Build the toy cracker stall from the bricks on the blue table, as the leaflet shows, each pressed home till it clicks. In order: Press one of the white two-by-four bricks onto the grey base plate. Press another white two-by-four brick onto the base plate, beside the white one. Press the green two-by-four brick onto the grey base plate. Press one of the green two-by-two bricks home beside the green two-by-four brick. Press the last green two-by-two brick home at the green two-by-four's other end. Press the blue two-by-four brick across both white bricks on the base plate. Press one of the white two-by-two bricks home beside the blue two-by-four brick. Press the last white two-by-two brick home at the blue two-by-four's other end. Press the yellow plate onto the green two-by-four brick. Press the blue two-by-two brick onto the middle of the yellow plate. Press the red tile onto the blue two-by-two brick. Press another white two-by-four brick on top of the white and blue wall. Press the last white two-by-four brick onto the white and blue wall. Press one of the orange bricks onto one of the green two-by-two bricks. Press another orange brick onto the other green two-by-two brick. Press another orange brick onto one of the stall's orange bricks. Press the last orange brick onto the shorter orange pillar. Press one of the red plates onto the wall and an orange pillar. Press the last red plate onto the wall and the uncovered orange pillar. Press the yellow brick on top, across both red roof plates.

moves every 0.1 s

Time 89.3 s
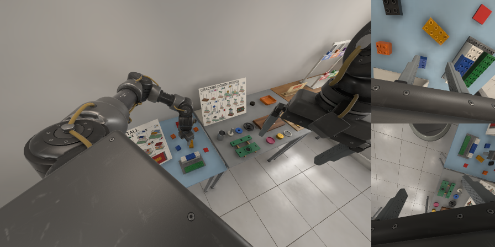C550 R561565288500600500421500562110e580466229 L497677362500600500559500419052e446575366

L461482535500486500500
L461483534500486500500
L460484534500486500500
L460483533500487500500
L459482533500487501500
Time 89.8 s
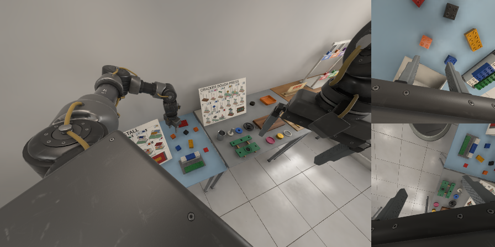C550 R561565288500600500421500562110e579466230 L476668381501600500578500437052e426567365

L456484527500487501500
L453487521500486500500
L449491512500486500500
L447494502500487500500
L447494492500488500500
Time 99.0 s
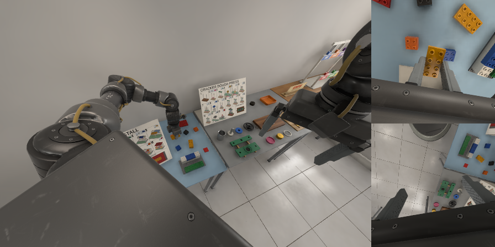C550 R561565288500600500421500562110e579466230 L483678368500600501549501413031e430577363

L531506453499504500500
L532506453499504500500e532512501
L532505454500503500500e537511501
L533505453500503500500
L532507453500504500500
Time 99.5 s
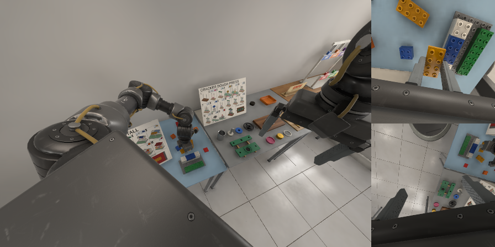C550 R561565288500600500421500562110e579466230 L500681344500600500543500410031e447584364

L532509454499504500500
L528512459499503500500
L524515465500503500500
L517516476
L510514485500502500500
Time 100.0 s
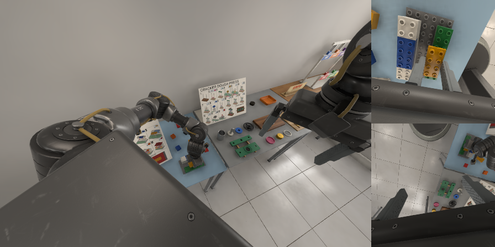C550 R561565289500600500421500562110e579466230 L512687327500600500538500408031e465594358

L504508494
L501503498
hold
hold
L500503499
L500506499501500499500
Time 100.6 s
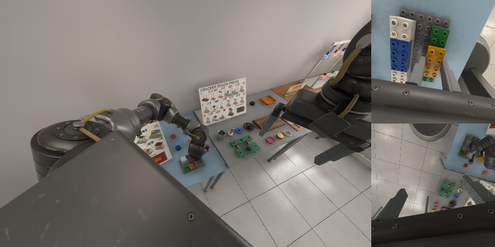C550 R561565288500600500421500562110e579466230 L513690325500600500537500407031e467596357

L500507499
L499505500
L499503500
L500503500
L500506500
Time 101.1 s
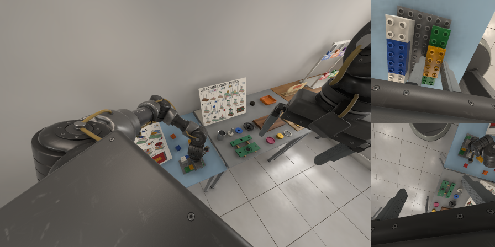C550 R561565288500600500421500562110e579466230 L513692325500600501537500407031e466598356

L500509500
L500512500
hold
L500505500
L500500500
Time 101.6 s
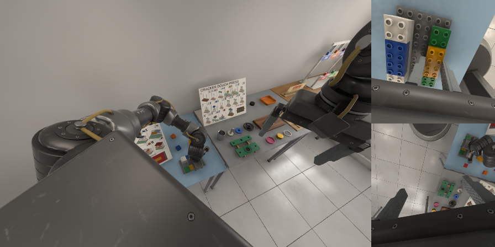C550 R561565289500600500421500562110e580466230 L513694325501600501537501407031e467599356

L500499500
hold
hold
hold
hold
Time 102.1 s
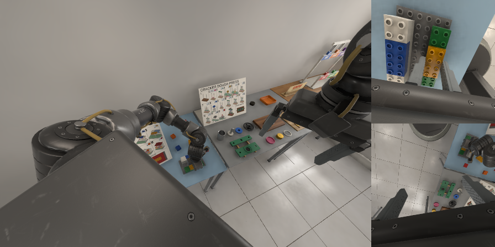C550 R561565289500600500421500562110e579466230 L513693325501600501537500407031e466598356

hold
L500499500500500500513
L500499500
hold
hold
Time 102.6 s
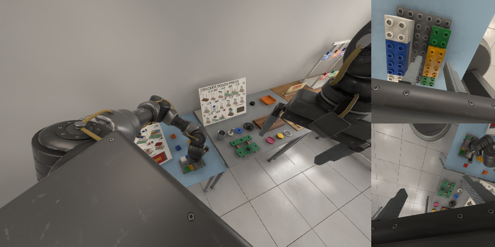C550 R561565288500600500421500562110e579466230 L513693325501600501537500407044e466598356

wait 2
L500497500
L500490500
L496483504500499500500
L490478512500497500500
L482480523500495500507
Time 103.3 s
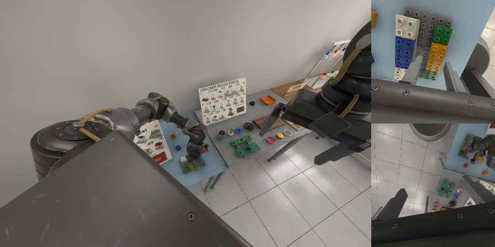C550 R561565289500600500421500562110e579466230 L511687327501600501539500408044e464594358

L474488532499494501500
L470495537499493501500e462482510
L469497539500492500500e461482508
L469498539500492500500
L469500538500492500500
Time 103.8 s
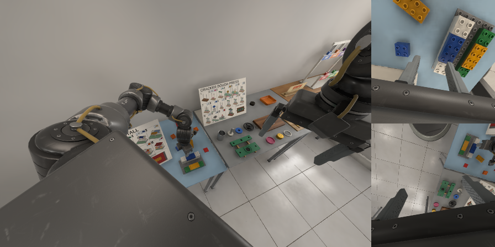C550 R561566288500600500421500562110e579466230 L498683344500600500549500413051e445585363

L473503534500493500500
L478509528500494500500
L484513521500495500500
L491515511
L497511504
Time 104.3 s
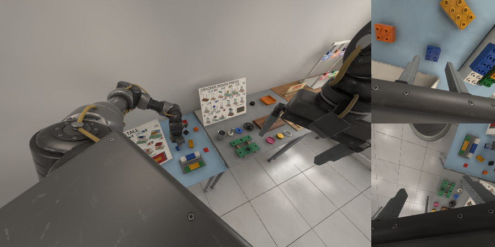C550 R561565288500600500421500562110e580466229 L485688359500600500559500419051e435584362

hold
hold
hold
L499500500
L500504500
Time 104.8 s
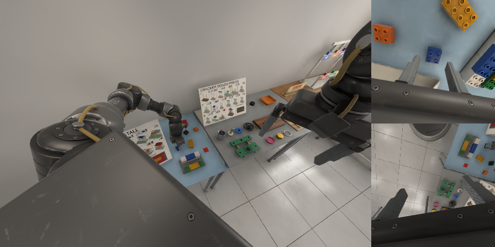C550 R561565288500600500421500562110e579466230 L485689359500600500559500419051e435585362

L501511500
L502516500
L502519501
L501517500500500500466
L500511500
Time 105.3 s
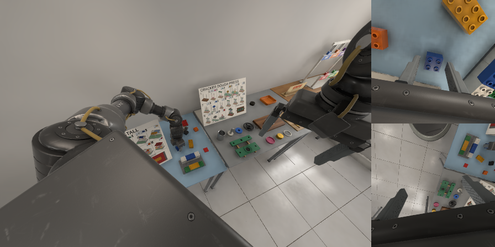C550 R561565288500600500421500562110e579466230 L486697359500600500559500419051e437590360

L500504500
hold
hold
hold
hold
L501493499
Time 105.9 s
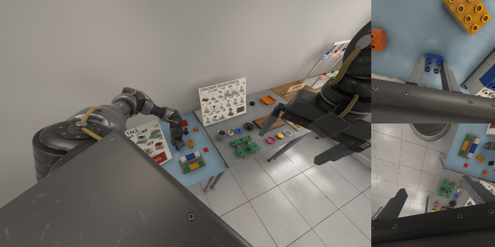C550 R561565288500600500421500562110e579466230 L486698359500600500559500419031e437590360

L502485498
L505474494500502500500
L510468487500504500500
L518470477500506500500
L525476467500507501500
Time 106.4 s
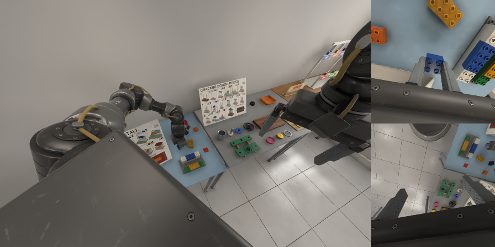C550 R561565288500600500421500562110e580466230 L490686354501600500555500416031e438585362

L530484462500508501500e535501503
L532491459500508500500e541504501
L532496459500508500500e543510497
L531499460500507500500e544513493
L527505464500506500500
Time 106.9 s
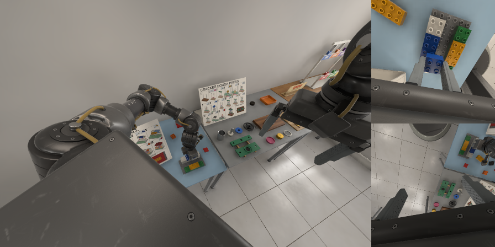C550 R561565288500600500421500562110e579466230 L507681333500600500542500409031e458588362

L520510472500505500500
L513514482499504500500
L507513492
L502509498500500500500
L500503500
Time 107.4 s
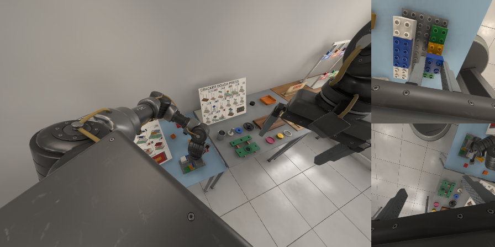C550 R561565288500600500421500562110e579466230 L513686325500600500537500407031e467594358

hold
hold
L501503499
L500506500
L500506500
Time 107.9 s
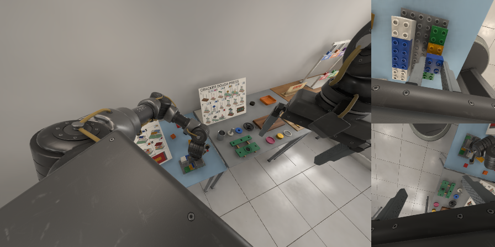C550 R561565289500600500421500562110e579466230 L513688325500600500538500407031e467595357

L500504500
L500503500
L500503500
L500505500
L500507499
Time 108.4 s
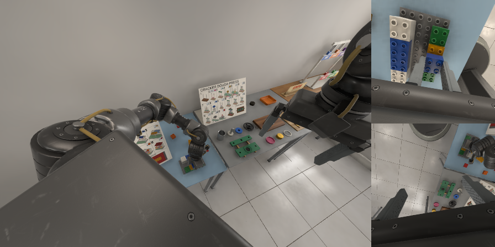C550 R561565289500600500421500562110e579466230 L513690325500600500538500407031e467596357

L500508499
hold
L500503500
L500500500
hold
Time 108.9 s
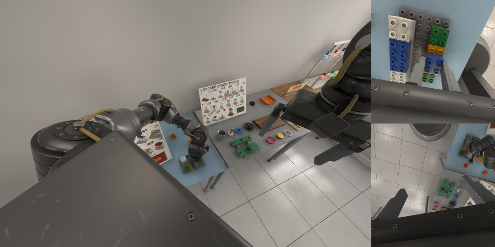C550 R561565288500600500421500562110e579466230 L513690325500600500538500407031e467596357

L500499500
hold
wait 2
L500500500500500500514
hold
hold
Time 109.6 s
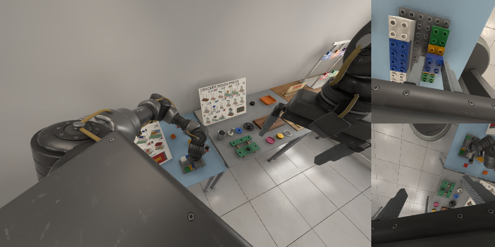C550 R561565288500600500421500562110e579466230 L513690325500600500538500407034e467596357

hold
L500498500
L501493500
L502486503
L508482512501500499500
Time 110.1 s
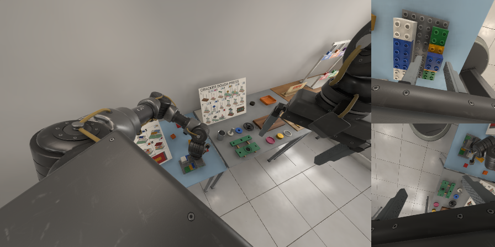C550 R561565288500600500421500562110e579466230 L514686326500600500538500407045e467594358

L515482522501501499506
L523490532501501498500
L527501539501501497500
L528509541501501497500
L528512540501501497500
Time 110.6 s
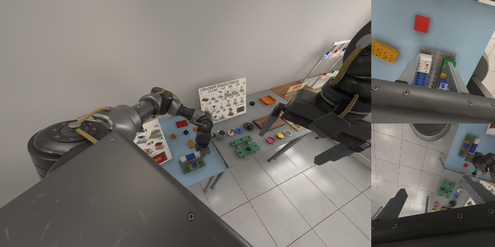C550 R561565288500600500421500562110e579466230 L526685344504600502536500407051e470589359

L525511535501501497500
L521509529501500497500
L516506522501500498500
L510504515
L505502508501500499500
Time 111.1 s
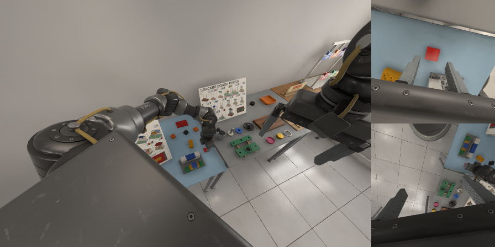C550 R561565288500600500421500562110e579466230 L535689357508600502535500406051e476590358

hold
hold
hold
L501508500
L502516499500501500500
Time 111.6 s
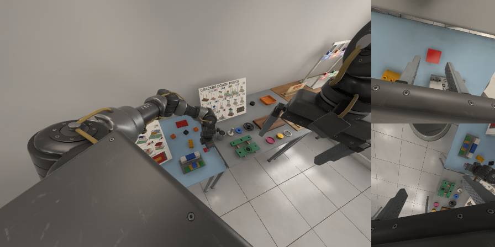C550 R561565289500600500421500562110e579466230 L535691357508600503535500407051e477590357

L502522499
L501522499
L500516500
L500508500
L500503500
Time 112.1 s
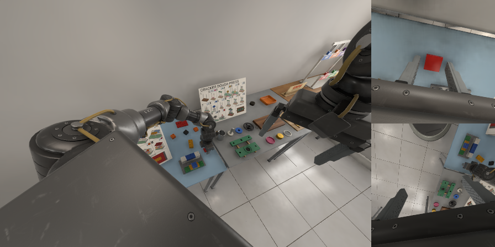C550 R561565288500600500421500562110e579466230 L536699357508600503535500406051e479595354

hold
L500500500
L500500500500500500466
hold
hold
hold
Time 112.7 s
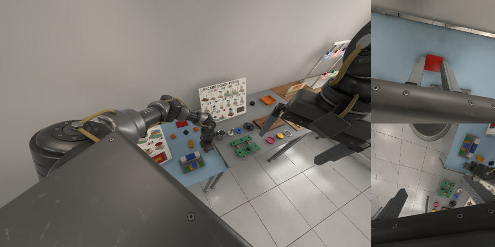C550 R561565288500600500421500562110e579466230 L536699357508600503535500406031e479596354

hold
hold
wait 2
L499492499
L498482497
L494471491
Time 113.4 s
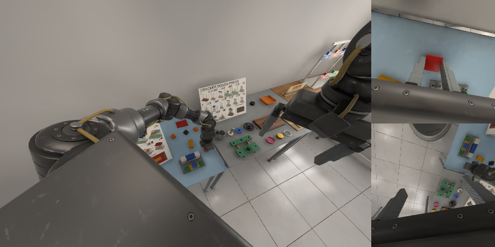C550 R561565288500600500421500562110e579466230 L535694356508600503535500406031e478594355

L488466483500499500500
L480469473e480484513
L473476463e480491509
L469484457499499501500e481499504
L468491455499498501500e483505501
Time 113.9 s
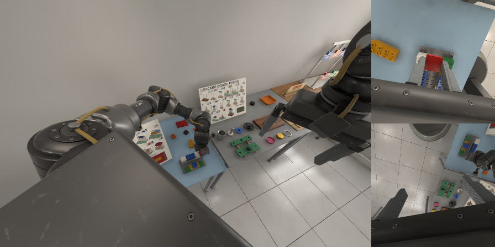C550 R561565289500600500421500562110e579466230 L525682341509600504536500407031e467588361

L471497459e488508498
L476501465e492510497
L482505475e495509497
L489507485500500500500
L495505493
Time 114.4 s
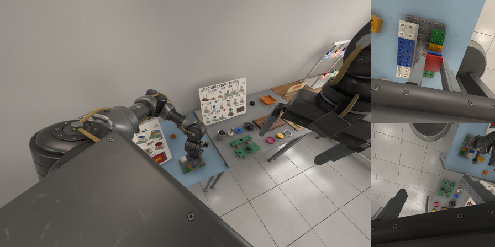C550 R561565288500600500421500562110e579466230 L513683325508600503537500407031e463593359

L498502497
hold
hold
L501504500500499500500
L501507501
L501507500
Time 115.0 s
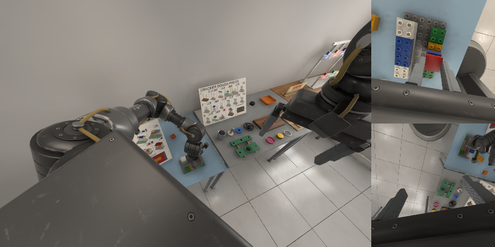C550 R561565289500600500421500562110e579466230 L513684325508600503538500408031e463594359

L500504500
L500503500
L500503500
L500505500
L500507500
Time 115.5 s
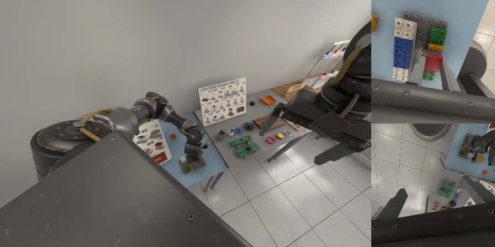C550 R561565289500600500421500562110e579466230 L513686325508600504538500407031e462595358

L500508500
L500506500
L500504500
L500500500
hold
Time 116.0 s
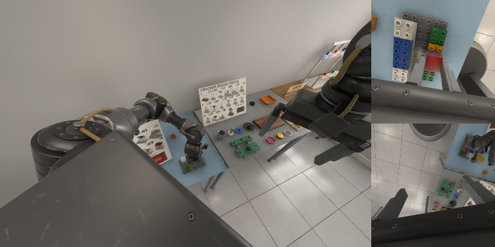C550 R561565288500600500421500562110e579466230 L513687325508600504538500407031e462595358

hold
hold
L500500499500500500513
hold
hold
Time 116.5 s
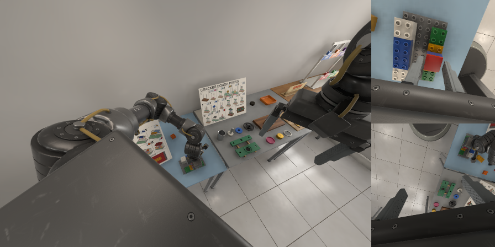C550 R561565288500600500421500562110e579466229 L513687325508600504538500407044e462595358

hold
L500498500
L499491500
L498485503
L491484515500502500500
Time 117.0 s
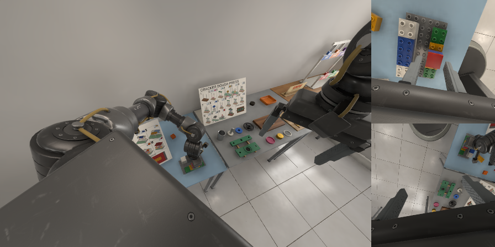C550 R561565288500600500421500562110e579466230 L513683325508600504538500407044e462593359

L482488527500503501507
L475494538500504501500
L471499544499505501500
L469500546499505501500
L469498546500505501500
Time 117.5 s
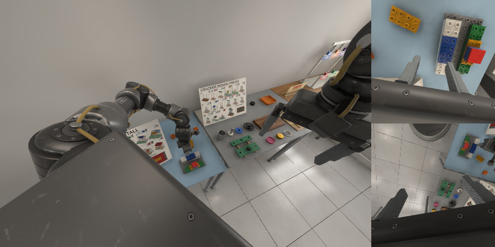C550 R561565288500600500421500562110e580466229 L500680345507600502531500405051e444585363

L470497545500506501500
L470498546500506501500e472482501
L470498546500505501500e477482501
L469498546500505501500
L470498545500505501500
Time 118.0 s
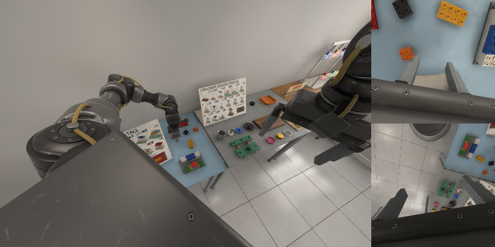C550 R561565288500600500421500562110e579466230 L482679371505600501520500402051e429576363

L469498546500505501500
L467498543500505501500
L463499538500505502500
L456500528500505502500
L450500517500505501500
